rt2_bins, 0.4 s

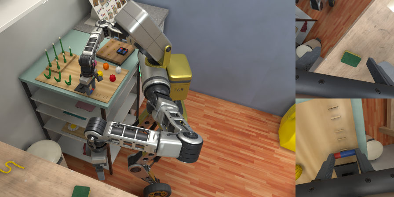R 375 -125 30, 0 1 -100, 46 89 0, 49. L 291 431 209, 0 0 -100, 0 100 0, 110. Base. Camera 211 889 1056, -11 -67 -74, -99 11 5

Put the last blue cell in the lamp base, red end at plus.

0 126 125 142 127 128 120 165 128 128 128 128 128 128 0 128 128 128
